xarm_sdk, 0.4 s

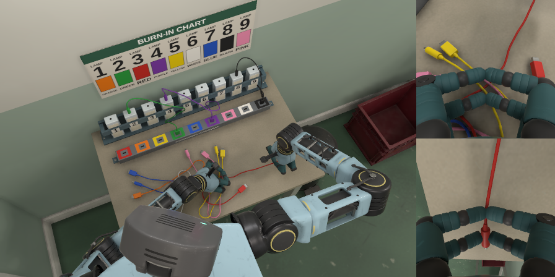R 330 -450 835, 0 1 -100, 100 9 0, 0, tips 19 -6 109, 19 7 109, -19 11 108, -19 -11 108. L 365 -241 825, 23 -69 -68, -95 -32 1, 0, tips 19 5 109, 19 -7 109, -19 -6 109, -19 6 109. Base. Camera -39 -49 2125, 39 -14 -91, -36 -93 -1
right.set_servo_cartesian([329.8, -450.1, 834.7, 179.9, -0.3, 95.0])
right.set_gripper_position(0)
right.move_thumb(18.6, -5.6, 108.5)
right.move_index(18.6, 7.0, 108.5)
right.move_middle(-18.6, 10.9, 107.8)
right.move_ring(-18.6, -11.3, 108.0)
left.set_servo_cartesian([365.0, -241.1, 824.6, 179.6, -46.9, -70.8])
left.set_gripper_position(0)
left.move_thumb(18.6, 5.4, 108.9)
left.move_index(18.6, -7.1, 108.9)
left.move_middle(-18.6, -6.3, 109.2)
left.move_ring(-18.6, 6.2, 109.1)
base.move(0.0, 0.0, 0.0)

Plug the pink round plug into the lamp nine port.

right.set_servo_cartesian([328.7, -459.9, 836.5, 180.2, 0.1, 95.0])
right.move_thumb(18.6, -1.9, 105.9)
right.move_index(18.6, -0.1, 103.3)
right.move_middle(-18.6, 4.2, 103.5)
right.move_ring(-18.6, -5.3, 104.4)
left.set_servo_cartesian([366.5, -250.0, 807.8, 179.8, -47.0, -70.8])
left.move_thumb(18.6, 0.4, 105.9)
left.move_index(18.6, 0.9, 103.9)
left.move_middle(-18.6, 1.7, 104.2)
left.move_ring(-18.6, -1.8, 104.1)
base.move(0.0, 0.2, 0.0)
